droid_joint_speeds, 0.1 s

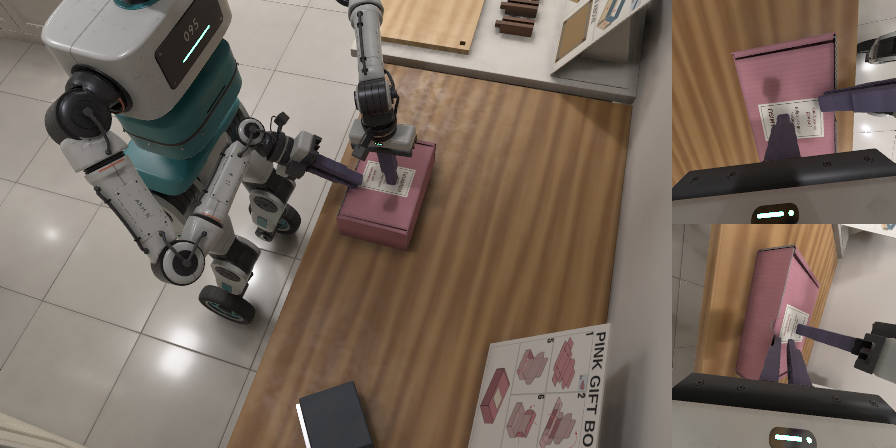R joints 39 26 -84 123 -12 -85 -15, 452 -7 98, 81 20 -55, 54 13 83, 11. L joints 80 13 -91 77 75 -83 -20, 527 29 93, 12 1 -99, -99 -7 -12, 0. Torso joints 385. Base. Camera 779 -613 1133, -27 41 -87, 92 39 -10

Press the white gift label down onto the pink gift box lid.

[0.00, 0.00, 0.00, 0.00, 0.00, 0.00, 0.00, 0.90, -0.02, 0.12, -0.01, 0.44, -0.06, -0.06, 0.33, 1.00, 0.000, 0.000, 0.000, 0.00]
